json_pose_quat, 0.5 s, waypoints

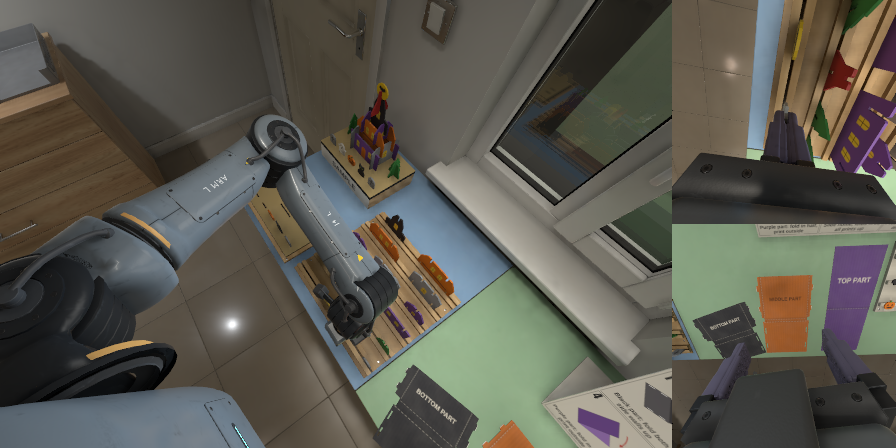R 370 -386 254, 0 0 -100, 0 -100 0, 94. L 285 95 85, 0 0 -100, 99 -15 0, 3. Base. Head 47 63. Camera 203 46 838, 31 33 -89, 74 -68 0
{"right": {"position": [0.370, -0.386, 0.254], "rotation": [0.002, -1.000, 0.000, -0.001], "gripper": 0.094}, "left": {"position": [0.285, 0.095, 0.085], "rotation": [0.000, -0.758, -0.652, -0.002], "gripper": 0.003}, "base": [0.000, 0.000, 0.000], "head": [0.828, 1.098]}

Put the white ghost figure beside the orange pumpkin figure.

{"right": {"position": [0.371, -0.385, 0.254]}, "left": {"position": [0.312, 0.273, 0.119], "rotation": [0.001, -0.758, -0.652, -0.002], "gripper": 0.000}, "head": [0.827, 1.098]}
